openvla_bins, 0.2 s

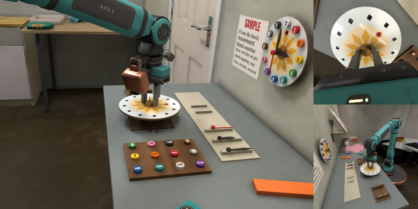R -22 -12 886, -5 91 41, 86 25 -44, 33. Base. Camera 414, 5 -91 -41

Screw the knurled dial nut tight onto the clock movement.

128 128 128 133 52 94 76 128 128 128
